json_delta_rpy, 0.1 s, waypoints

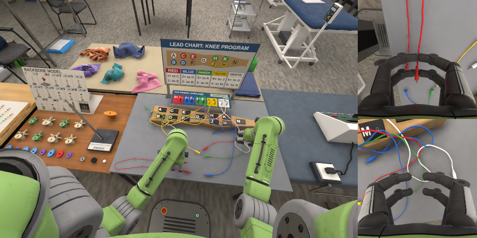R 491 -314 845, 26 -5 -97, -18 -98 0, 19, tips 18 -18 131, 18 18 131, -18 18 130, -18 -18 131. L 346 40 803, 0 -1 -100, 100 2 0, 0, tips 19 6 131, 18 -6 130, -18 -10 129, -18 9 129. Base. Camera 103 8 1547, 57 6 -82, 11 -99 0

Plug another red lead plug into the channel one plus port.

{"right": {"position": {"x": 0.0, "y": 0.1, "z": -0.1}, "rotation": {"roll": 0.1, "pitch": 0.5, "yaw": 0.6}, "thumb": {"thumb_x": 0.0, "thumb_y": -0.4, "thumb_z": -0.1}, "index": {"index_x": 0.0, "index_y": 0.3, "index_z": -0.1}, "middle": {"middle_x": 0.0, "middle_y": 0.3, "middle_z": 0.3}, "ring": {"ring_x": 0.0, "ring_y": -0.4, "ring_z": -0.5}}, "left": {"position": {"x": 57.9, "y": 7.4, "z": 49.3}, "rotation": {"roll": -8.9, "pitch": 6.3, "yaw": 22.2}, "thumb": {"thumb_x": 0.0, "thumb_y": -17.3, "thumb_z": -14.1}, "index": {"index_x": 0.0, "index_y": 27.0, "index_z": -22.7}, "middle": {"middle_x": 0.0, "middle_y": 25.8, "middle_z": -19.7}, "ring": {"ring_x": 0.0, "ring_y": -25.5, "ring_z": -19.7}}, "base": {"forward": 0.3, "left": -0.6, "turn_left": 0.0}}
